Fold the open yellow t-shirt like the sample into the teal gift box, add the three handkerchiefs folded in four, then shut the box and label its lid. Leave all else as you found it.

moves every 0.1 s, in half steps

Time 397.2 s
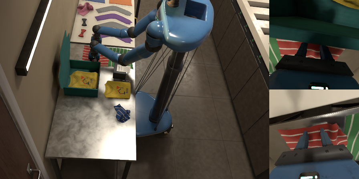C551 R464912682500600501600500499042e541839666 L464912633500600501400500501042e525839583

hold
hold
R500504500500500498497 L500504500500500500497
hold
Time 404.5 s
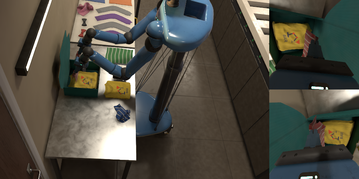C551 R435861610460592500592540500002e531829635 L435861561460592501408460500002e527847554

R465538469 L463538467
R466540479 L466540479
R468544491 L472544490
R474548500 L475548498
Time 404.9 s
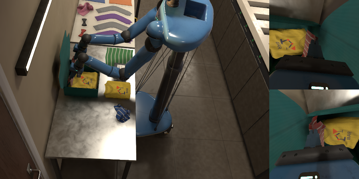C551 R427870605460592500592540500002e525822632 L427870555460592501408460500002e525845553

R482544503 L482542501
R488532502 L488532500
R494518503 L496516501
L500504500
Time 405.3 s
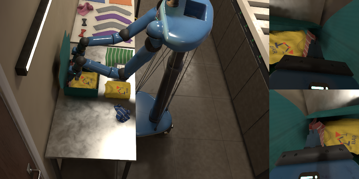C551 R424877605460592500592540500002e523819632 L424877555460592501408460500002e524845553

hold
hold
hold
hold
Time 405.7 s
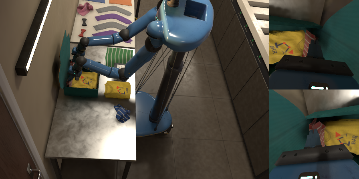C551 R424877605460592500592540500002e523820632 L424877555460592501408460500002e524845553

hold
hold
R506502499 L506504499
R512508500500500498500 L512508500500500498500
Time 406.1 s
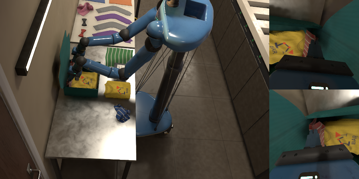C551 R424878605460592500592540500002e523820632 L424878555460592501408460500002e525845553

R518512501501500496500 L520512499499500496500
R524514500501500496500 L524512500499500496500
R528512500499500496500 L528512500499500494500
R530508499499500494500 L530508499499500494500
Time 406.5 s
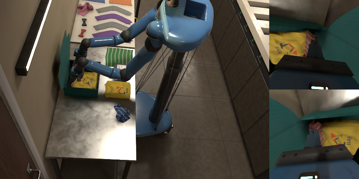C551 R429881605463593500593537500002e526824633 L429881555463593500407463500002e528847553

R530506499501500492500 L530504499499500494500
R530504499501500492500 L532504499501500492500
R533504501501500494500 L532506499501500492500
R533506501499500494500 L530506499499500492500
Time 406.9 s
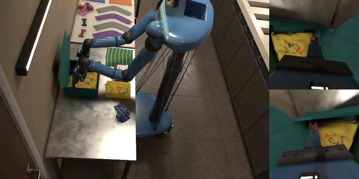C551 R436882605468595501595532500002e530827633 L436882555468595501405468500002e532848552

R530508499499500494500 L528506500499500494500
R528510500501500494500 L530510499499500494500
R529514502501500494500 L528514500499500494500
R526516500499500494500 L526516500501500494500
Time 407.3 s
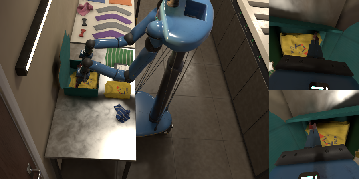C551 R442884605472596500596528500002e534831634 L442884555472596500404472501002e535850552

R524518500499500494500 L526518500501500494500
R524518500501500494500 L524518498499500494500
R522518501501500494500 L522518499499500494500
R522520501499500494500 L522522501
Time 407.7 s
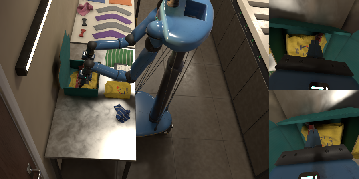C551 R448888605476597500597524500002e536833634 L448888555477597500403477500002e539851552

R522524501499500494500 L522524501499500496500
R520524501501500496500 L520522499499500494500
R518524499501500496500 L520524499501500494500
R518524499501500494500 L518524499501500494500
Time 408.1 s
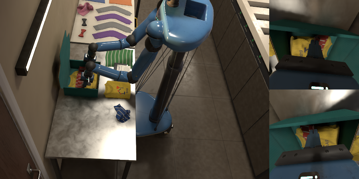C551 R452894605480598500598520500002e538835635 L452893555480598500402480500002e542852552

R520522501499500494500 L518522499499500494500
R520524501499500494500 L518522499499500494500
R518524501 L518524501
R516522500499500496500 L518524499499500496500
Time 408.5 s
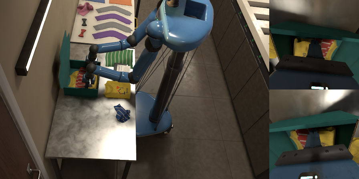C551 R456899605484599500599516500002e540836635 L456899555484599500401484500002e545852552

R514518500499500496500 L514520500499500496500
R510514500 L508512499
R504508501502500498500 L506506499500500498500
hold
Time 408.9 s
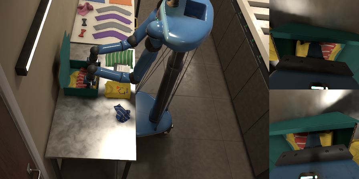C551 R458902605486599500599514500002e540837635 L458902555486599500401486500002e546853552

L500500500
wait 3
L502498500500500500520
hold
L504498499
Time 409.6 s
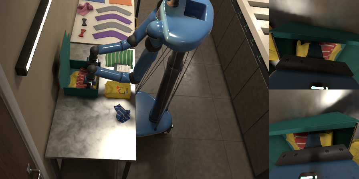C551 R458902605486599501599514500002e540836635 L459902555486599500401486500002e546853552

L504496499
L504496499
L504496501
hold
